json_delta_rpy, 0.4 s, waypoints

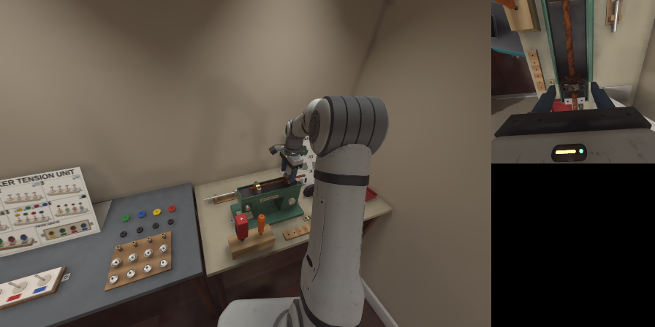R 597 -69 241, 1 0 -100, 96 28 0, 66. Base. Camera 10 147 767, 79 -3 -62, -4 -100 0

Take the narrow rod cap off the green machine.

{"arm": {"position": {"x": -0.4, "y": 0.3, "z": -13.6}, "rotation": {"roll": 0.0, "pitch": -0.1, "yaw": 0.0}}}
